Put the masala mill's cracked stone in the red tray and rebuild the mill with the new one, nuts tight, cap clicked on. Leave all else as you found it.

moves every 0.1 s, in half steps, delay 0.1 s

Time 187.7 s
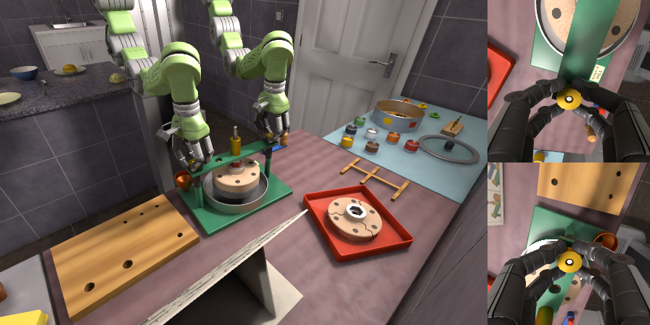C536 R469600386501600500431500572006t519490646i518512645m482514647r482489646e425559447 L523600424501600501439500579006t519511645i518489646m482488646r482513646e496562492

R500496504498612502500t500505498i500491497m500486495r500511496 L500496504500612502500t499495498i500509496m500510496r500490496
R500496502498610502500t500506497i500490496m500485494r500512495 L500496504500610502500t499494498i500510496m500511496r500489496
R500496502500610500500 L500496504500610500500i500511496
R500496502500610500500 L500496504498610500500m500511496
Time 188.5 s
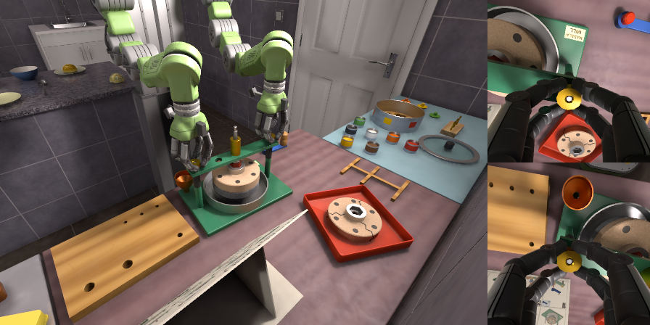C536 R469600387500600499577501563004t519491645i518511645m482513646r482490646e424550449 L523600424500600500584500554005t519511645i518490646m482488646r482512646e495558493

R502496502500610500500m500487495 L500496502500610500500
R500496500500612500500t499505498e504484496 L500496502498612500500
R500496500500610500500 L500496502498612500500
R500496500498610500500 L500496502500610500500
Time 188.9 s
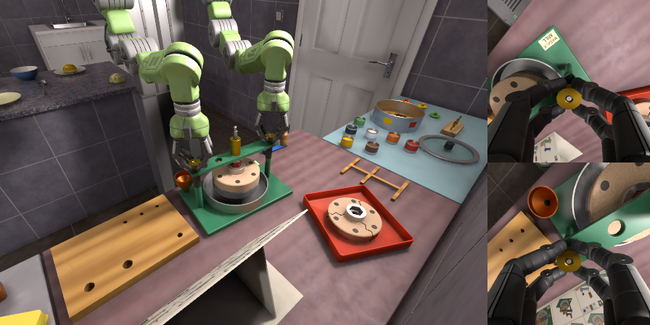C536 R469600387499600500599501486004t519490645i518510645m482512646r482489646e424546449 L523600424500600500597500475005t519510645i518489646m482488646r482512646e495555494

R500496500498612500500 L500496502500610500500
R500496500500612500500e502490496 L500496502500610498500e502492498
R500496500500610500500 L500496502498610498500
R500496500500610500500e502500496 L500496502500610500500
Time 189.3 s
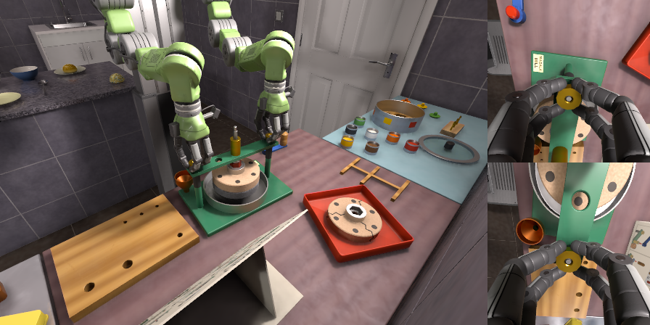C536 R469600387499600501557501418004t519490645i518510645m482512646r482489646e424543449 L523600424500600500547500412005t519510645i518489646m482488646r482512646e495553495

R498496500498610500500 L500496502500610500500
R498496500498610500500 L498496502500612500500
R498496502500610500500e502504496 L498496502500612500500
R498496502500610500500 L498496502500610500500
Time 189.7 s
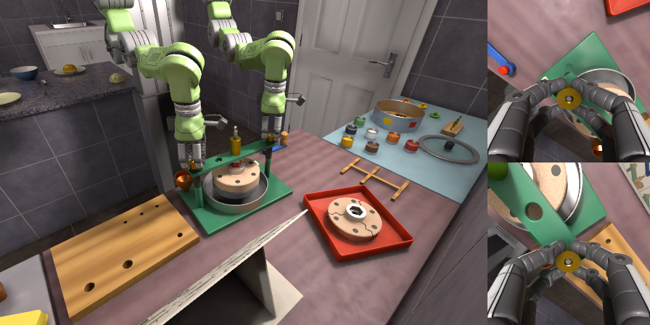C536 R469600387499600501489501401004t519490645i518510645m482512646r482489646e424542449 L523600424500600500477500403005t519510645i518489646m482488646r482512646e495550495

R498496502498612500500e502506498 L498496502498610500500
R500496502498612500500 L498496502498610500500
R500494502498610500500e502502498 L498494502500610500500
R500494502500610500500 L498496502500610500500
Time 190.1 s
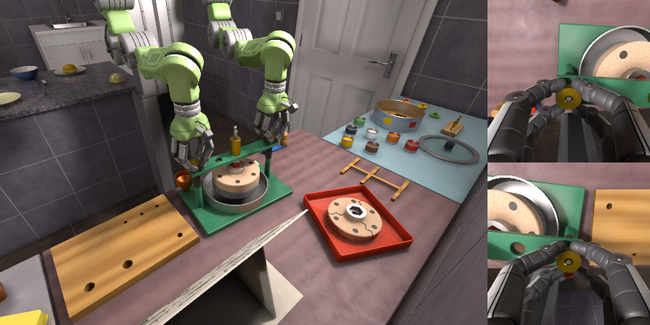C536 R469600387500600501414500450004t519490645i518510645m482512646r482489646e424543449 L523600424500600501409500460005t519510645i518489646m482488646r482512646e495545495

R500496502500586498500e502502498 L498496502500586500500e502472498
R500494502498542498500 L498496504500542500500
R500494502498512500500 L498496502500512500500t499496498i500509496m500509496r500491496
Lt499497499i500507497m500507497r500493497
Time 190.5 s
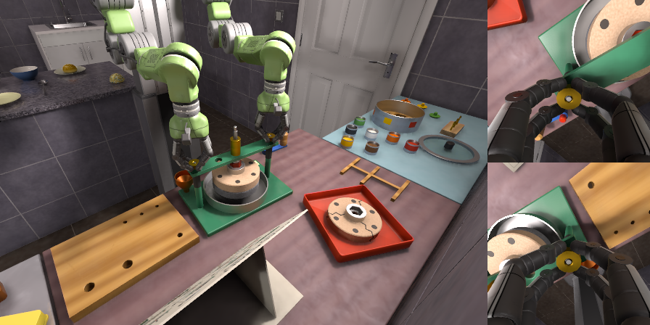C536 R469600387501600501401501487004t519490645i518510645m482512646r482489646e423543450 L523600424500600501400500498005t519510645i518489646m482488646r482512646e494542495

hold
R500494502500496500500t500504498i500494497m500489495r500510495 L498496504498496500500t500498499i500505498m500506498r500495498
R500494502500490500500t500498500i500500499m500497498r500502498 L498496504498490500500t500502500i500499499m500500499r500500499
R500494502500486500500t500492501i500508501m500505500r500494500 L498496504500486500500t500507500i500492500m500494500r500506500
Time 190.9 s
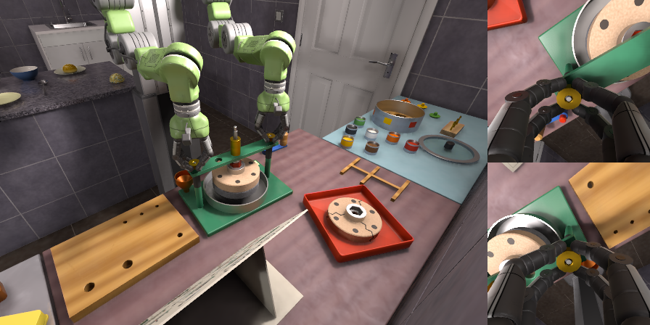C536 R469600387500600501401500485005t519489645i518511645m482513646r482488646e424543449 L523600424500600500400500495007t519512646i518489646m482487646r482512646e494543496

R500496502498484500500t500490501i500510501m500508500r500491500 L498496504500486500500t500509501i500490501m500492501r500508501
R498496502498462498500t500490501i500510501m500508500r500491500 L498496502500464500500t500508501i500490501m500492501r500509501
R498498502500424500500t500495500i500505501m500507500r500493501 L500500504500426500500t500504501i500495501m500495501r500505501
R498500502500398500500t500499500m500502500r500498500 L500500504500400500500m500499500
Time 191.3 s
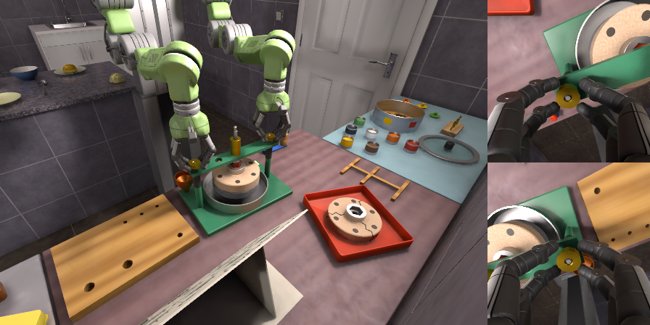C536 R469599386500600500411500454026t519479646i518521646m482521646r482479646e424544449 L523599423500600500406500465026t519521647i518479647m482479647r482521647e495544495

R500500504500390500500 L500500504500390500500
R500500504500388500500r500501500e506522494 L500498502500388500500e502508496
R500498504500388500500m500499500 L500498504500388500500t500499500i500501500
R498498504500388500500 L500498504500388500500
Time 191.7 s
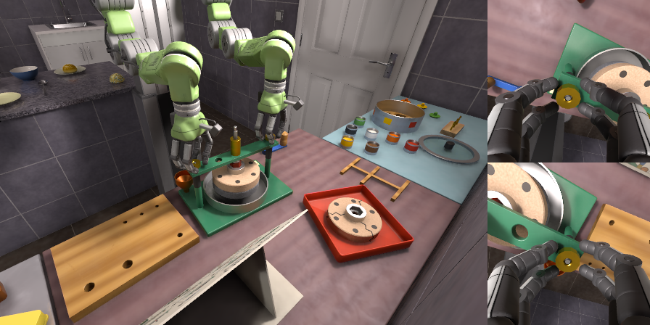C536 R469600386500600500464500407026t519479646i518521647m482521646r482479646e424547449 L523600423500600500453500412027t519521647i518479647m482479647r482521647e495546495

R498496502500390500500 L498498504500388500500
R500498502500390500500 L498498502500390500500
R500498502500388500500 L500498502500390500500
R500500504500388500500 L500498502500388500500
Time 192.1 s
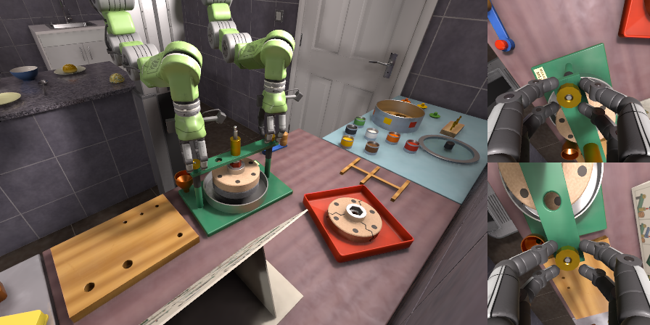C536 R469599386500600500554500416026t519479646i518521647m482521646r482479646e425552448 L523599424500600500543500410025t519520647i518479647m482479647r482521647e495551495

R500498504500390500500 L500500504500388500500
R498498504500390500500 L498500504500390500500
R498498502500390500500 L498498502500390500500
R500500502500388500500 L500498502500388500500
